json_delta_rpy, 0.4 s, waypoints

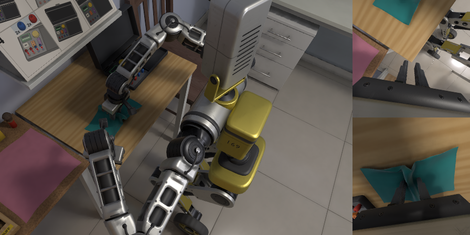R 395 126 15, 14 0 -99, 1 100 0, 29. L 269 322 82, 7 -18 -98, -94 -35 -1, 18. Base. Camera -42 586 939, 20 -52 -83, -87 -48 9

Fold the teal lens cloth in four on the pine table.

{"right": {"position": {"x": 2.3, "y": -0.2, "z": -4.0}, "rotation": {"roll": -0.2, "pitch": 0.0, "yaw": 0.0}, "grip": 0.09}, "left": {"position": {"x": 0.6, "y": 0.1, "z": -0.1}}, "base": {"forward": 0.1, "left": 0.0, "turn_left": 0.0}}
